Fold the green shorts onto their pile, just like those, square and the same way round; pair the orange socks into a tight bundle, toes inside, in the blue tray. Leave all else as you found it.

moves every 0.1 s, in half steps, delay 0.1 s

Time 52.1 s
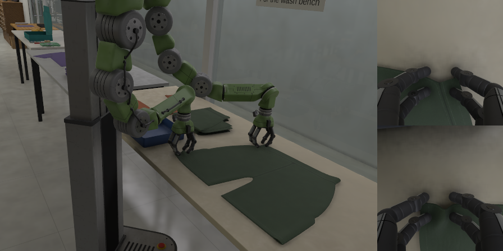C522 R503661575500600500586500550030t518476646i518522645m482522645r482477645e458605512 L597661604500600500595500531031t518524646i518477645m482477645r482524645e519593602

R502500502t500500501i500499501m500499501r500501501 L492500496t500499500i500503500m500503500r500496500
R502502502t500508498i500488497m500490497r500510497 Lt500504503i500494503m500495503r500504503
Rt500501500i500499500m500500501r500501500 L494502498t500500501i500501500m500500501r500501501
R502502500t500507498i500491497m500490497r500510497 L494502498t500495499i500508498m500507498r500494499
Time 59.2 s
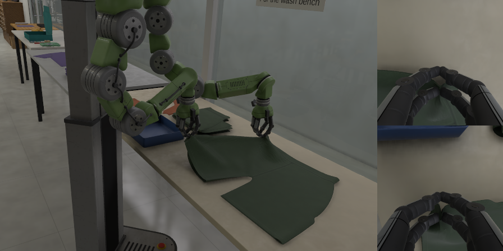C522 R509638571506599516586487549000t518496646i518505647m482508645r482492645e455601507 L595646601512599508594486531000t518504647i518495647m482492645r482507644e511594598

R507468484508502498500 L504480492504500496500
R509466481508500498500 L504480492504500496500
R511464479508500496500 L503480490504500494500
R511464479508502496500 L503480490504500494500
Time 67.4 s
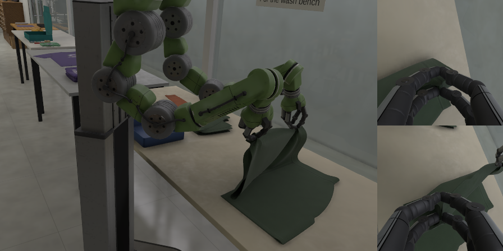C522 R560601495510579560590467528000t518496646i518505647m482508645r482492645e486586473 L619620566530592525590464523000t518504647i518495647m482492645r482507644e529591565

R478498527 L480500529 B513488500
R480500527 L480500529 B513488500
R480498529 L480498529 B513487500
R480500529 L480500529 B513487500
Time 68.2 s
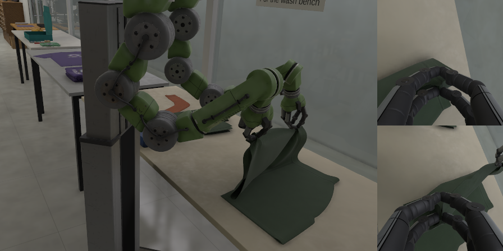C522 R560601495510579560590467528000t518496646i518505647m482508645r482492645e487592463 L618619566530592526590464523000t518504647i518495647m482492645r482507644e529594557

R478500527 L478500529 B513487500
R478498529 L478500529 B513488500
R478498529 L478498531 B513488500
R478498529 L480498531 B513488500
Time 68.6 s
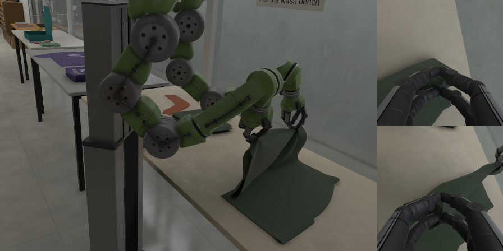C522 R560601495510579560590467528000t518496646i518505647m482508645r482492645e489594458 L618620566530592525590464523000t518504647i518495647m482492645r482507644e530595553

R478498529 L480498531 B513487500
R478498529 L478498529 B513487500
R478498527 L478498527 B513487500
R477500525 L480498527 B513488500
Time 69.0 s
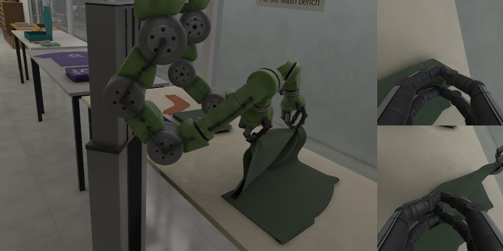C522 R560601495510579560590467528000t518496646i518505647m482508645r482492645e490596452 L619619566530592525590464523000t518504647i518495647m482492645r482507644e530596548

R478500527 L480500529 B512488500
R478498529 L480500529 B512488499
R478496529 L478500529 B512488500
R479498525 L480496527 B512489500
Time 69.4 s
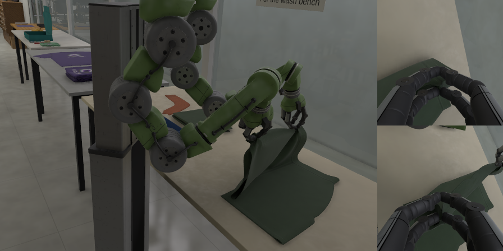C522 R560601495510579560590467528000t518496646i518505647m482508645r482492645e492597445 L619620566530592525590464523000t518504647i518495647m482492645r482507644e531597543

R479500525 L480498527 B512489500
R479498525 L481498525 B512489500
R481498523 L481498525 B512489500
R481498523 L481498525 B511489500
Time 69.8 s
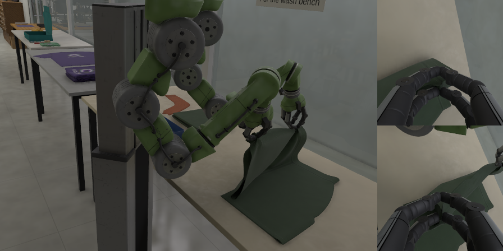C522 R560601495510579560590467528000t518496646i518505647m482508645r482492645e495598439 L619620566530592525590464523000t518504647i518495647m482492645r482507644e532597539

R481498523 L481498525 B510490500
R479498523 L481498523 B510490500
R479498523 L481498523 B510490500
R481500521 L483500521 B510490500
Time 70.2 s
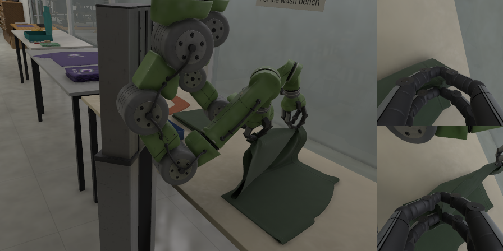C522 R560601495510579560590467528000t518496646i518505647m482508645r482492645e498599434 L619619566530592526590464523000t518504647i518495647m482492645r482507644e533597534

R485500519 L485500521 B510491500
R485498519 L485498521 B510491500
R485498519 L485498521 B509492500
R483498519 L485498519 B508492500
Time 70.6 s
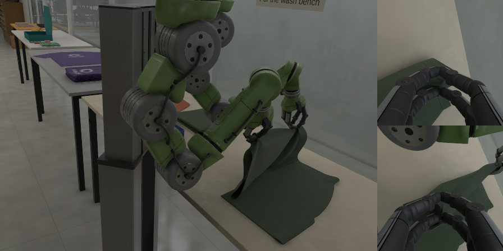C522 R560601495510579560590467528000t518496646i518505647m482508645r482492645e501600429 L619619566530592526590464523000t518504647i518495647m482492645r482507644e535598530

R483498517 L483498519 B508492500
R483498517 L483498519 B508492500
R487498515 L487498515 B507493500
R489498513 L491498513 B507494500
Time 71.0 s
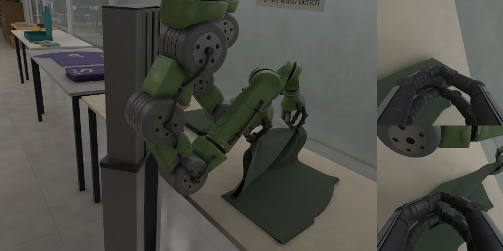C522 R560601495510579560590467528000t518496646i518505647m482508645r482492645e503600425 L619619566530592526590464523000t518504647i518495647m482492645r482507644e536598526

R489498513 L489498515 B507494500
R487498515 L489500515 B506494500
R489498513 L489500513 B505494500
R489498509 L489498511 B505495500
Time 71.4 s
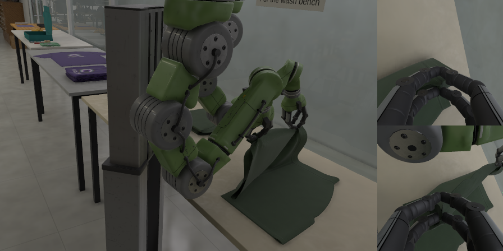C522 R560601495510579560590467528000t518496646i518505647m482508645r482492645e506601422 L619620566530592526590464523000t518504647i518495647m482492645r482507644e537598523

R489500509 L489496511 B505496500
R490500509 L492498508 B504496500
R492498506 L492500508 B504496500
R492498506 L492500508 B504497500
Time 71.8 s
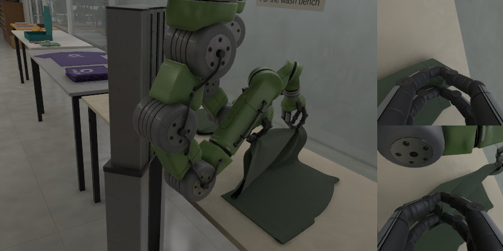C522 R560601495510579560590467528000t518496646i518505647m482508645r482492645e508601420 L619619566530592526590464523000t518504647i518495647m482492645r482507644e538598521

R492498504 L494498506 B503497500
R494500504 L496498504 B502498500
R494498502 L494498504 B502498500
R494498500
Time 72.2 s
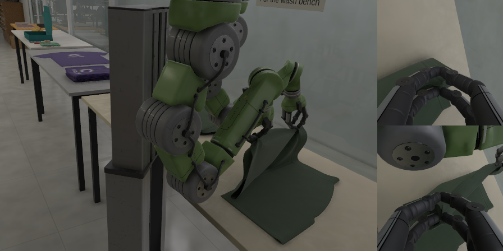C522 R560601495510579560590467528000t518496646i518505647m482508645r482492645e509601418 L619620566530592526590464523000t518504647i518495647m482492645r482507644e539598520

R496498500 L496498502 B501499500
hold
hold
hold
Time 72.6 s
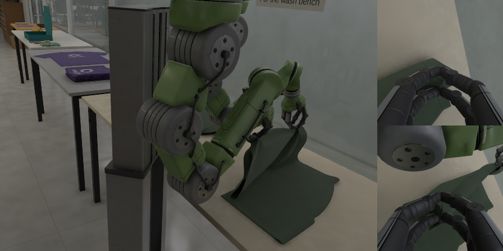C522 R560601495510579560590467528000t518496646i518505647m482508645r482492645e509601418 L619620566530592526590464523000t518504647i518495647m482492645r482507644e539598519

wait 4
R502502492 L502498494
R505504486502500502500 L505498488502500500500
R509504481 L509498483504500502500
R509504479502500502500 L509496481504500502500
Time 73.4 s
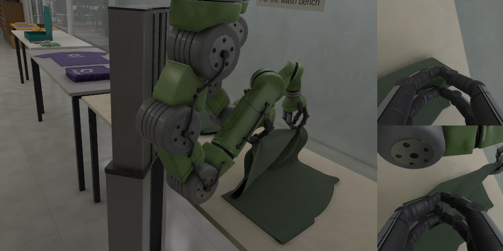C522 R561602493510579561590467528000t518496646i518505647m482508645r482492645e509601417 L620620565530592526590464523000t518504647i518495647m482492645r482507644e539598519

R509508477502500502500 L511496479504500502500
R509508477504500500500 L511498479506500504500
R511508475504502500500 L513500479506500504500
R513510475502502502500 L513500477506500504500
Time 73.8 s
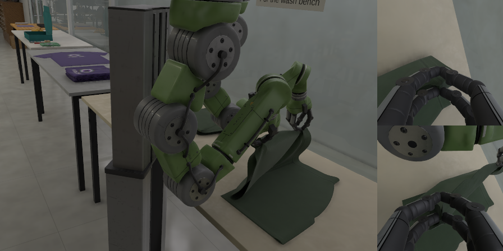C522 R563603490509577563590467528000t518496646i518505647m482508645r482492645e507602416 L622619561528591529591465522000t518504647i518495647m482492645r482507644e541598518

R512510473502500502500e502514504 L515500475506500504500e506496498
R512512473502498502500e504512504 L515500475506500506500e514496497
R514512473502498504500 L515502475506500506500
R514514473502498506500 L517502475508500504500
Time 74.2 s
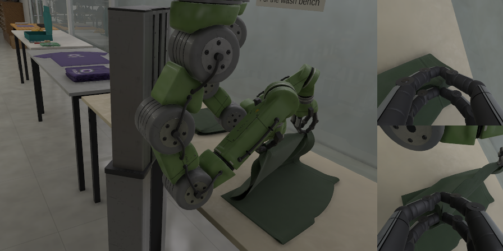C522 R567606484507576564591468527000t518496646i518505647m482508645r482492645e506604416 L626620556524591534592468520000t518504647i518495647m482492645r482507644e543597518

R514514473500498506500 L517506475508500506500
R514516473500498506500 L516506473506500506500
R514518471500498506500 L516506473506500506500
R514518471500498506500 L516506473508500506500
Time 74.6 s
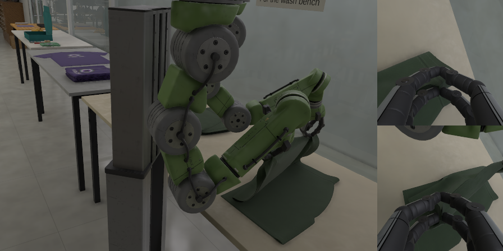C522 R570610478503575566592472528000t518496646i518505647m482508645r482492645e509607418 L629621551521590539594470519000t518504647i518495647m482492645r482507644e546596517

R512520473500496506500 L514508473508500504500
R512520473502496506500 L514508473508500504500
R512520473502498506500 L514512473508500506500
R514522473500498506500 L517512475508500506500
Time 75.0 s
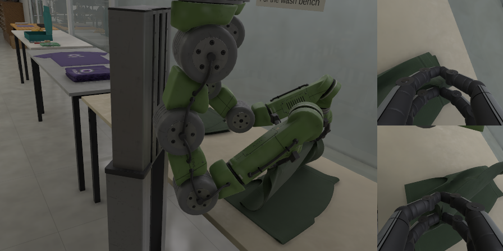C522 R574614473498574567592475530000t518496646i518505647m482508645r482492645e511608418 L633623545517588545595473517000t518504647i518495647m482492645r482507644e550596515

R513524475500496506500 L517514475508500506500
R513524477500496506500 L515512475508500506500
R511524477500498506500 L515514475508500506500
R511524477500498506500 L513516477506500506500
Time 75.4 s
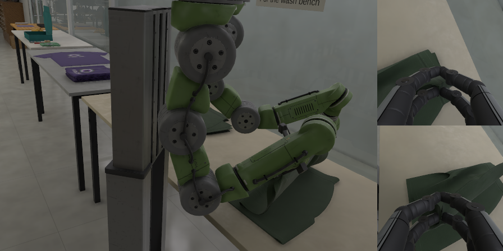C522 R577619468493573568592479532000t518496646i518505647m482508645r482492645e513609418 L637626540513586550596477516000t518504647i518495647m482492645r482507644e554595513

R509524477502496506500 L513516479506500504500
R511526479502496506500 L513516479508500504500
R509526481500496506500 L511518479508500506500
R509526481500498506500 L511516481508500506500
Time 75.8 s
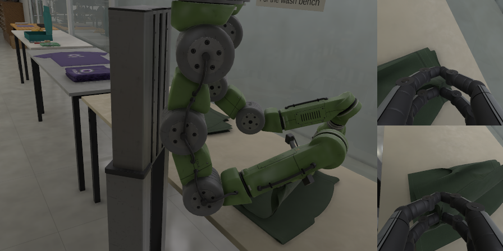C522 R579625463488572569592483534000t518496646i518505647m482508645r482492645e515609418 L640630535509583555597479515000t518504647i518495647m482492645r482507644e558595511

R507524482500498506500 L511516483506500504500
R507524484502496504500 L509518483506500504500
R505524486502496504500 L509518485506500504500
R505524486500498504500 L507518486506500506500
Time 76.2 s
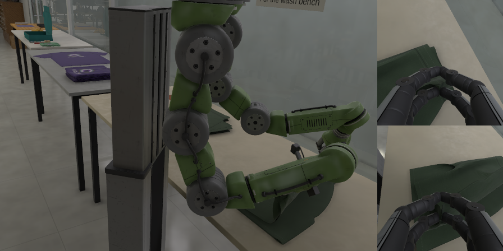C522 R581630460483570569592486537000t518496646i518505647m482508645r482492645e518609418 L642634532506580559597483514000t518504647i518495647m482492645r482507644e562594509

R505522488500498504500 L507518488506500504500
R503522490500498504500 L507516488506500504500
R503520490500498504500 L505516490506500504500
R503520490500498504500 L504514492506500504500
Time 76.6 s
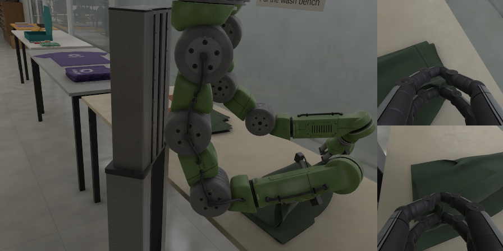C522 R582635458479569570592489538000t518496646i518505647m482508645r482492645e520609417 L644638529503578563598485513000t518504647i518495647m482492645r482507644e566594507

R502518492500498504500 L504514492504500504500
R502516492500498504500 L504512492504500502500
R502516494500498504500 L504512494504500502500
R500514494 L502510496504500502500
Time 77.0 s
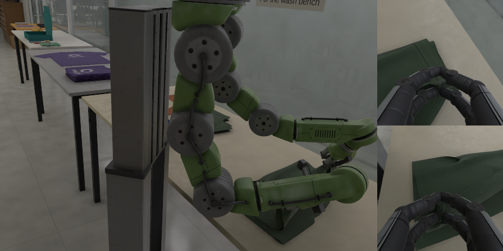C522 R583639456477568570591491540000t518496646i518505647m482508645r482492645e522608417 L645641528501576565598487513000t518504647i518495647m482492645r482507644e569593505

L500506498
R498502498500500500500
hold
hold
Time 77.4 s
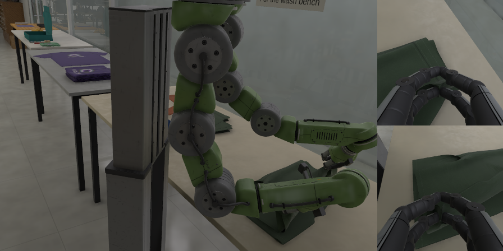C522 R584641455475567570591492540000t518496646i518505647m482508645r482492645e522609417 L645643527500575567598488513000t518504647i518495647m482492645r482507644e570593504

hold
R494490504498502498500 L496496504498500498500
R489482511498502496500 L492492508496502496500
R485478517498502492500 L489488513496502496500
R483476519496504492500 L487486515496500496500
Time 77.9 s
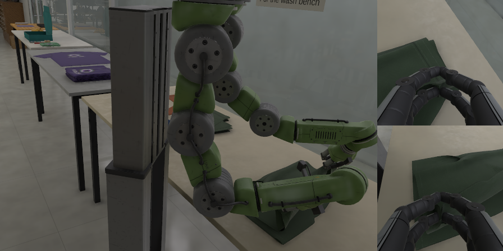C522 R583639456477568570591491540000t518496646i518505647m482508645r482492645e521609417 L645642528501576565598487513000t518504647i518495647m482492645r482507644e569594505

R483472521496504492500 L489484517494500494500
R483470521496504492500 L489484517494500494500
R483468523495506490500 L487486517494500494500
R481468523495506490500e478510501 L487484517494500494500e488502507
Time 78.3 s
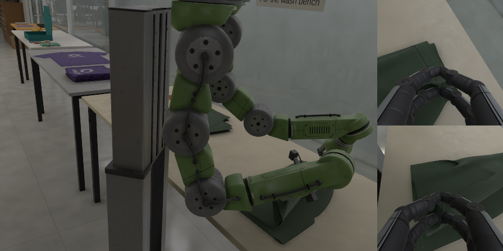C522 R580634461483572568592486537000t518496646i518505647m482508645r482492645e516609418 L643639531504578562598484513000t518504647i518495647m482492645r482507644e565595507

R479466525495506488500 L485482519492500492500
R477464525495506488500 L485482521492500492500
R478460527495506488500 L483480521492500492500
R478462527495506488500 L483480521492500492500
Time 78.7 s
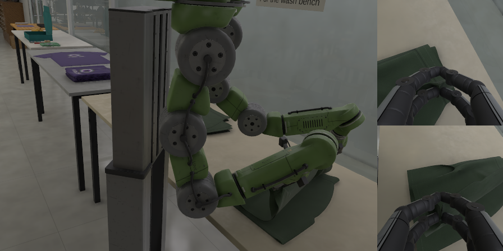C522 R577627466492575565592480534000t518496646i518505647m482508645r482492645e511610418 L640636535508582557597480514000t518504647i518495647m482492645r482507644e559596510

R480462527495504490500 L485480521492500492500
R480462527495504490500 L485480521492500492500
R480462527498504492500 L485480521492502494500
R478462527500504494500 L483480521492502494500
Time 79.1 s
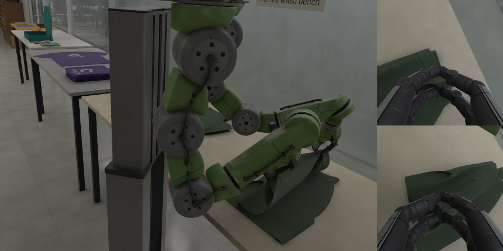C522 R573619472501578562591474531000t518496646i518505647m482508645r482492645e508610418 L637632539513585551596476515000t518504647i518495647m482492645r482507644e554597513

R478462527502502494500 L483480521492500492500
R480462527500502494500 L483482521492500492500
R479462525500504494500 L485482521492500492500
R481464525500504494500 L485482521492500492500
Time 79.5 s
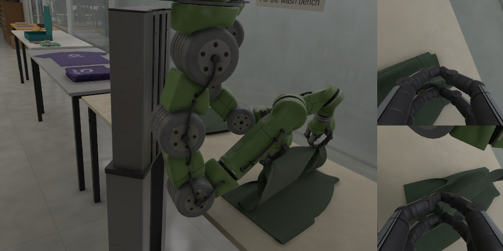C522 R569611478506578562591470529000t518496646i518505647m482508645r482492645e508610417 L634628543518587546595472516000t518504647i518495647m482492645r482507644e550597514

R481466523500502494500 L485482519492500492500
R481466523502502494500 L485482517492500494500
R483468521502502494500e504488502 L487482517494500494500
R485468519500502494500 L487484517494500494500e490502505
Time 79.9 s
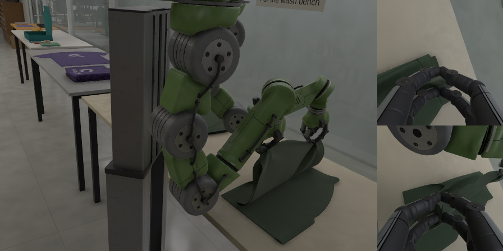C522 R565604483511578562590466527000t518496646i518505647m482508645r482492645e510609418 L632625547522589540593469518000t518504647i518495647m482492645r482507644e547597516

R485472517500502496500 L487486515494500494500
R485476517500502496500 L489488513494500494500
R487476515500502496500 L491488511494500496500
R489480511500502496500 L491490511496500496500
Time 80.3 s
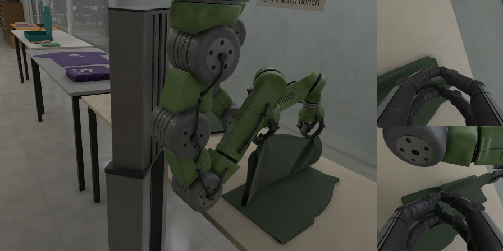C522 R563598487514578561589463526000t518496646i518505647m482508645r482492645e512607420 L630622550526590535592466519000t518504647i518495647m482492645r482507644e544598517

R490488507
L496496502
hold
hold
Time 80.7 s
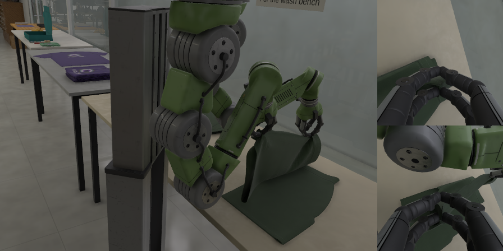C522 R562596489516578561589462525000t518496646i518505647m482508645r482492645e513607421 L629621552527590533592465520000t518504647i518495647m482492645r482507644e544597517

hold
hold
B499501500
B497502500
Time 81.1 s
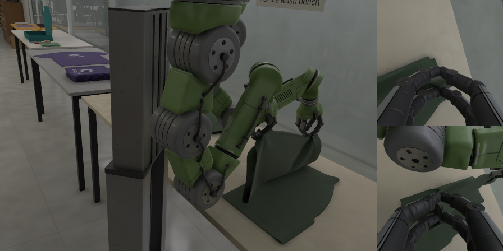C522 R562596489516578561589462525000t518496646i518505647m482508645r482492645e513607421 L629621552527590533592465520000t518504647i518495647m482492645r482507644e544597517

B496504500
B496505500
B495505500
B494505500
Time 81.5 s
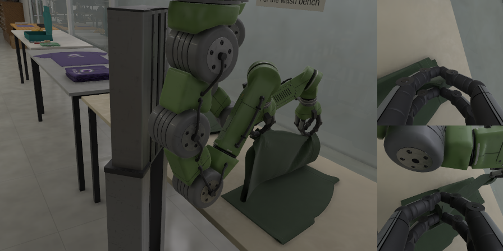C522 R561596491516578561589461525000t518496646i518505647m482508645r482492645e512607423 L628621553527590533592465520000t518504647i518495647m482492645r482507644e543597519

B493506500
B493507500
B493508500
B493508500
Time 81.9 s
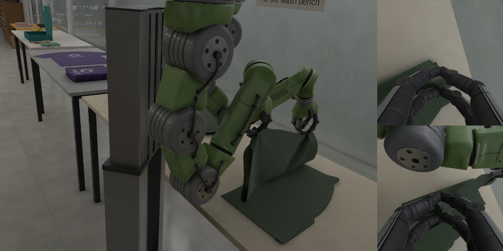C522 R559596494516578561589462525000t518496646i518505647m482508645r482492645e510607426 L626621556527590533592465520000t518504647i518495647m482492645r482507644e540597522

B492507500
B492507500
B493507500
B493507500
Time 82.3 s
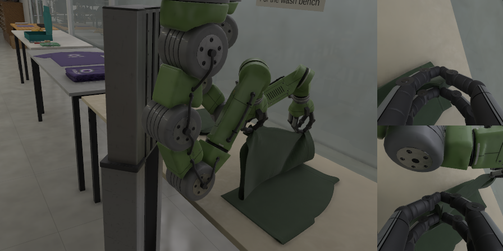C522 R556596498516578561589462525000t518496646i518505647m482508645r482492645e508607429 L623621560527590533592465520000t518504647i518495647m482492645r482507644e538597526

B493506500
B494506500
B495505500
B496504500
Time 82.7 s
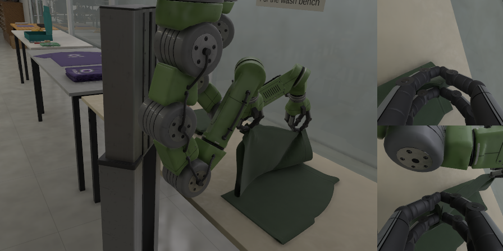C522 R554596501516578561589462525000t518496646i518505647m482508645r482492645e506607433 L621621563527590533592465520000t518504647i518495647m482492645r482507644e536597529

B497503500
R498498496 B498503500
hold
B499501500
